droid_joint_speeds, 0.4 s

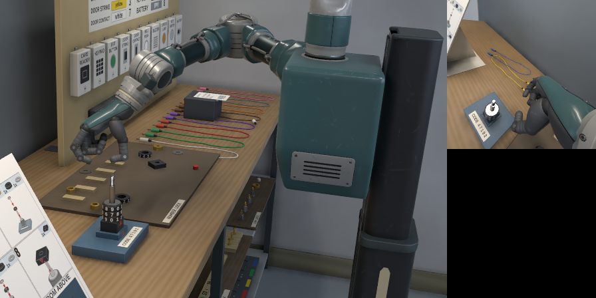R joints 99 53 -104 123 69 -46 60, 477 -29 149, -10 25 -96, 90 43 1, 21, tips 17 22 106, 17 72 108, 6 43 74, -9 40 66, -21 39 60. Torso joints 648. Base. Camera 16 1088 605, 17 -93 -32, -98 -20 6

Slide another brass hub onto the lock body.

[-0.15, 0.17, -0.05, -0.26, -0.34, -0.04, 0.35, 0.78, 0.000, 0.000, 0.000, 0.000, 0.000, 0.000, 0.000, 0.000, 0.000, 0.000, 0.000, 0.000, 0.000, 0.000, 0.000, -0.003, 0.000, 0.000, 0.000]
